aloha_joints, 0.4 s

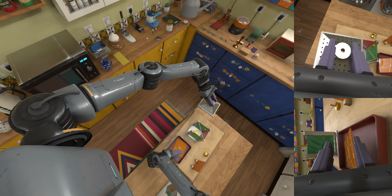R joints 41 4 -123 70 -39 -102 67, 364 -101 77, 83 -39 -39, -49 -20 -85, 42. L joints 71 9 -82 29 -50 30 -146, 697 30 308, 18 -74 -64, -97 -24 0, 31. Torso joints 786. Base. Camera 195 50 958, 25 35 -90, 81 -58 0
[1.246, 0.165, -1.425, 0.500, -0.870, 0.523, -2.542, 0.33, 0.709, 0.069, -2.152, 1.228, -0.686, -1.784, 1.178, 0.45, 0.786, 0.000, 0.000, 0.000]

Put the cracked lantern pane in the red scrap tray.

[1.246, 0.165, -1.425, 0.499, -0.870, 0.524, -2.542, 0.00, 0.704, 0.083, -2.132, 1.264, -0.695, -1.810, 1.166, 0.28, 0.786, 0.000, 0.000, 0.000]
